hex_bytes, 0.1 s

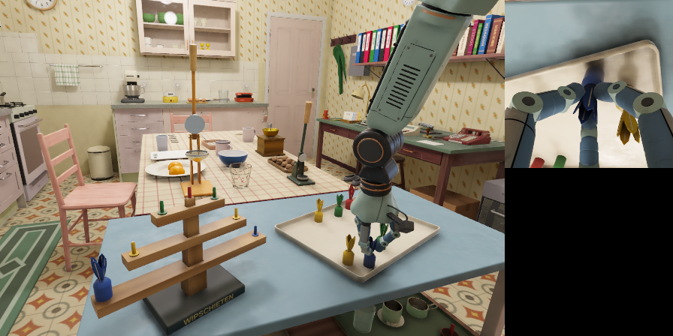R 278 357 593, 14 98 16, -97 10 23, 14, tips 0 -14 147, 12 7 147, -14 9 147. Base. Camera 1177, 0 29 96, 100 -2 0

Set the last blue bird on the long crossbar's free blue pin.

800800800800800800FB28008547DD7A97BE7D181F7F07DD800800800
